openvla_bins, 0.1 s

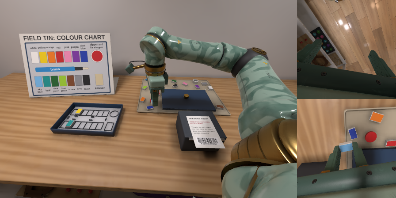R 23 5 484, 1 79 62, -13 -61 78, 29. L -341 322 12, 2 80 60, -69 44 -57, 110. Base. Head -46 37. Camera 369, 0 -79 -61

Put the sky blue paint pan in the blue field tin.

109 130 125 128 130 129 0 128 128 128 128 128 128 255 128 128 128 128 128
